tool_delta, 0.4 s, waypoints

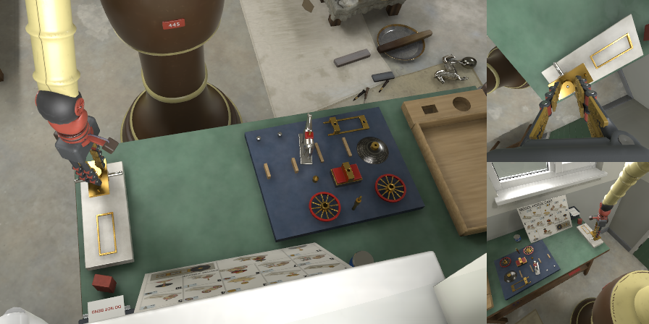R -317 1019 529, 0 100 1, -30 1 -96, 33. Camera 1126, 3 88 48, 100 -4 0

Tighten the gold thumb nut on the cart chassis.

R499500500501500401500
